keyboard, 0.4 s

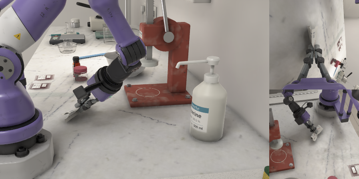R -138 325 725, -61 70 36, -60 -71 36, 2. Camera 355, 0 36 93, 100 0 0

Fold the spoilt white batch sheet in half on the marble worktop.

> a1 f4 w1 i3 e4 j5 x1
